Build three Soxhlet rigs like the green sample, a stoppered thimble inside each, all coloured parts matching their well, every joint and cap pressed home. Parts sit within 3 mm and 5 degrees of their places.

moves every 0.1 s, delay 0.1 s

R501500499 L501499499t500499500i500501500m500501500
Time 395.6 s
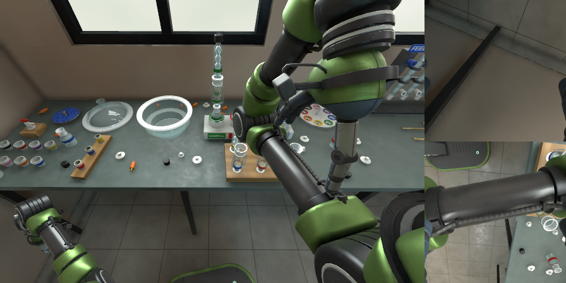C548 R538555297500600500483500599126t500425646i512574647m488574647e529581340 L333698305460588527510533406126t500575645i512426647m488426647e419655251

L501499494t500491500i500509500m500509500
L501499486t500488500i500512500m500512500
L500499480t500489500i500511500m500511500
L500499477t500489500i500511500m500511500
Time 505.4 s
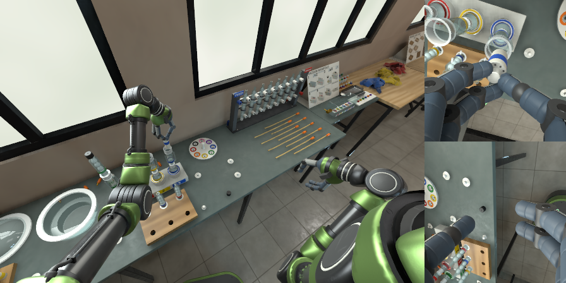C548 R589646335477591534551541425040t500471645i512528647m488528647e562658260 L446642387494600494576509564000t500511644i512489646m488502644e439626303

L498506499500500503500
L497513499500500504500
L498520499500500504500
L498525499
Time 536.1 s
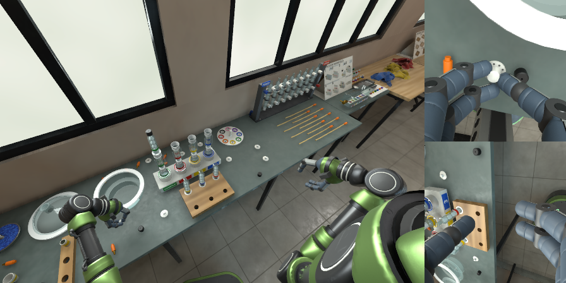C548 R589646336477591534551541425040t500471645i512528647m488528647e562658260 L392705316500600494576504565000t500510645i512488648m488498644e433659241

L419486476498468504500
L418488477498467504500
L417490478499466504500
L419493478500466504500
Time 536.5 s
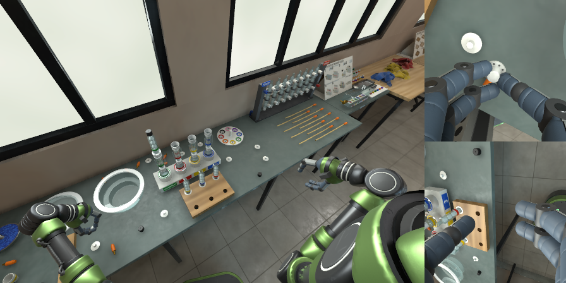C548 R589646336477591534551541425040t500471645i512528647m488528647e562658260 L367700308499600491550508586000t500510645i512488648m488498644e425657245

L423499479501467504500
L435509482501471504500
L449519485501475503500
L468525490500483502500
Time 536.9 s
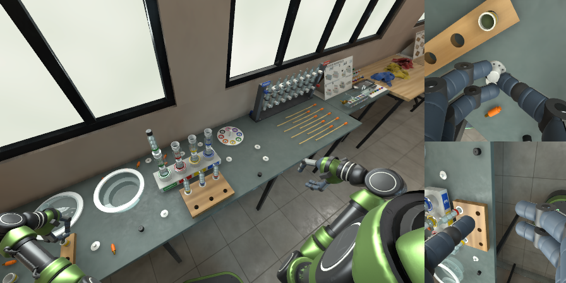C548 R589646336477591534551541425040t500471645i512528647m488528647e562658260 L343699302500600491516509598000t500510645i512488648m488498644e414654247

L484525495500490501500
L494518498
hold
hold
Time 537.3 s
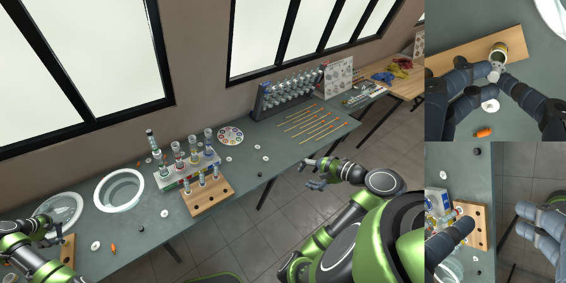C548 R589646336477591534551541425040t500471645i512528647m488528647e562658260 L334707300500600491500509600000t500510645i512488648m488498644e411653247

hold
hold
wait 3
L500501499t500493497i500513495
L500503500501499501500
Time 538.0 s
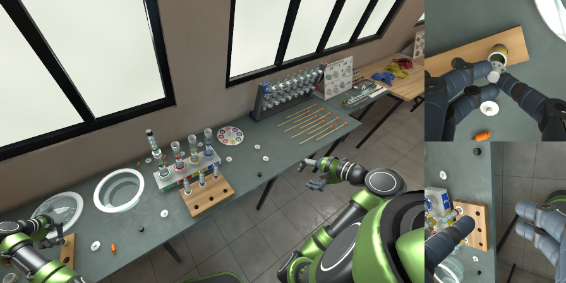C548 R589646336477591534551541425040t500471645i512528647m488528647e562658260 L334708300500600491500509600000t500510645i512488648m488498644e411653247

L500505500
L500506500
L500506499500500501500
L500506499
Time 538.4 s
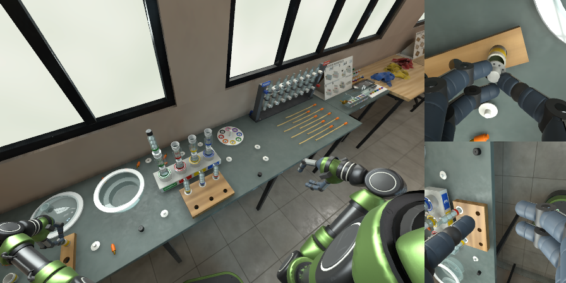C548 R589646336477591534551541425040t500471645i512528647m488528647e562658260 L334709300499600492499508600000t500510645i512488648m488498644e411653247

L500506499
L500506500
L500506499
L500506499
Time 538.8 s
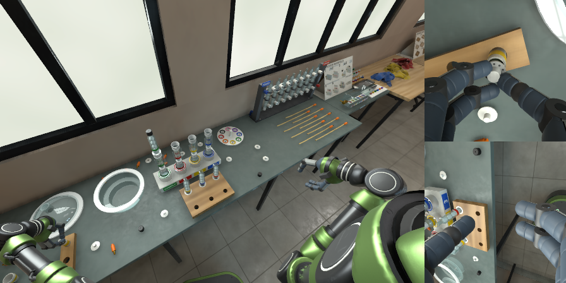C548 R589646336477591534551541425040t500471645i512528647m488528647e562658260 L334712300498600492499508600000t500510645i512488648m488498644e411653247

L500506499
L500506499
L500506499
L501507499
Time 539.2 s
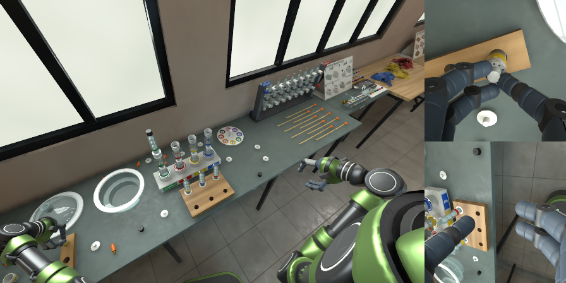C548 R589646336477591534551541425040t500471645i512528647m488528647e562658260 L334714300498600492499508600000t500510645i512488648m488498644e411653247

L501509499
L502511499
L502512499
L502514499t500491497i500511497
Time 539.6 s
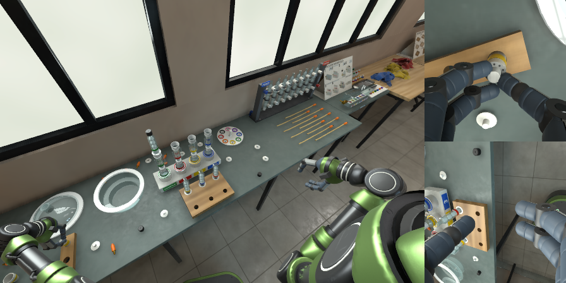C548 R589646336477591534551541425040t500471645i512528647m488528647e561658261 L333714301497600492499508600000t500511645i512488647m488498644e410653248

L501516499
L501518499
L498501500500500500500
hold
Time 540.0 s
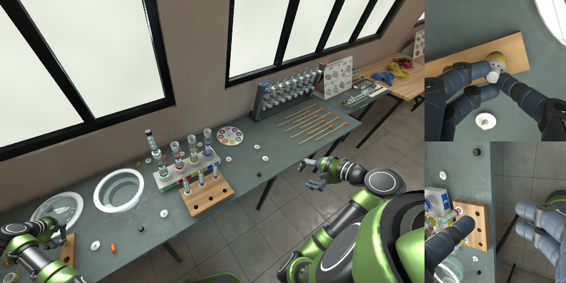C548 R588646336477591534551541425040t500471645i512528647m488528647e561659261 L332714301497600492499508600000t500509645i512487647m488498644e409653248

hold
L500502499
hold
hold
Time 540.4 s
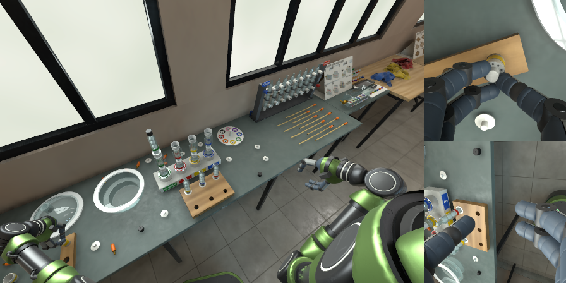C548 R589646336477591534551541425040t500471645i512528647m488528647e562658261 L333714301496600491499509600000t500509645i512487648m488498644e411653248

hold
hold
L500492499
L500481499
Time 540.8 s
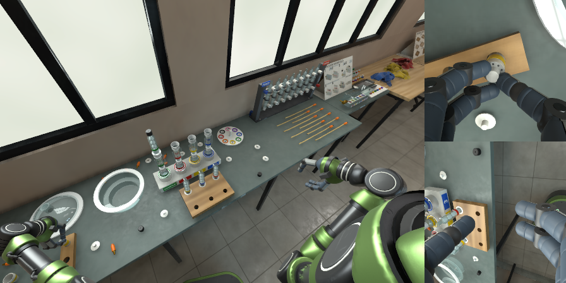C548 R589646336477591534551541425040t500471645i512528647m488528647e562658261 L333714301496600491499509600000t500509645i512487648m488498644e411653248

L500467500500501499500
L502455503499504498500
L509444512498508496500
L518439524497513495500
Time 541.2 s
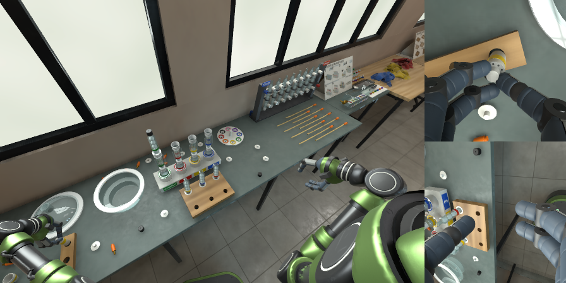C548 R589646336477591534551541425040t500471645i512528647m488528647e562658260 L333706301497600491500509600000t500509645i512487648m488498644e411653248

L527439537497517494500
L534443547496520494500
L540448553496521494500
L544453556497522495500
